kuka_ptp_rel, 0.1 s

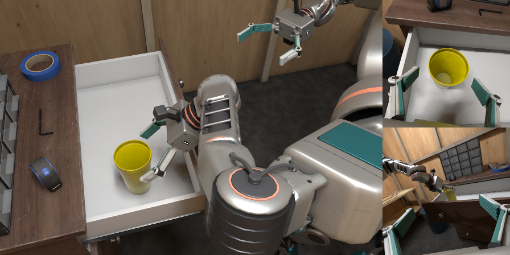R joints 75 44 -69 143 31 -34 -122, 474 52 255, 34 94 -7, 93 -34 -9, 144. L joints -26 116 39 135 -159 97 81, 594 443 140, 55 40 -74, 58 -81 -1, 124. Torso joints 134. Camera 244 809 860, 32 -54 -78, -86 -50 0

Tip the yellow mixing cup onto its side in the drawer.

R: GRIP(144.0)
L: PTP_REL {A1 -0.94, A2 0.18, A3 -0.15, A4 -0.71, A5 -0.45, A6 -0.86, A7 0.62}
